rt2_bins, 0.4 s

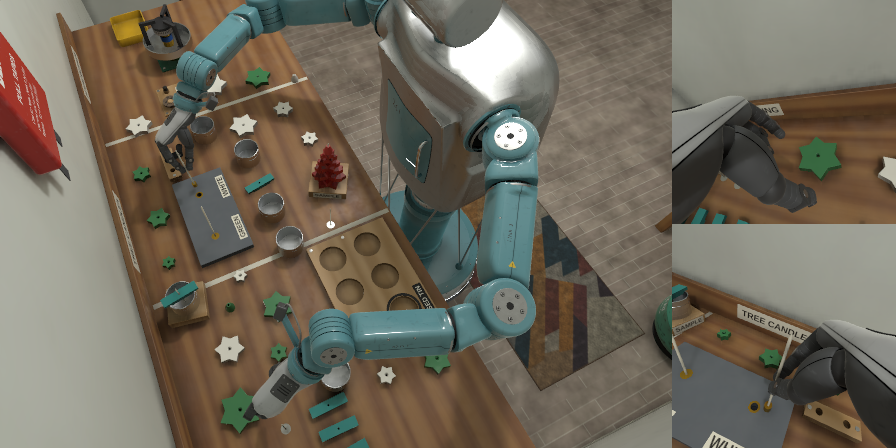R 656 -158 109, 0 45 -89, 100 -1 0, 0, tips 15 41 124, 16 56 126, 6 44 71. L 674 403 119, 20 -28 -94, -83 -56 -1, 49, tips 15 -3 124, 16 -91 125, 6 -44 74. Base. Camera 620 596 1017, -21 -44 -87, -90 43 0

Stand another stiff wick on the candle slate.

0 128 128 128 128 128 128 254 128 128 128 128 128 128 128 128 128 148 147 97 118 126 145 125 128 128 128 128 128 128 128 128 128 128 128 128
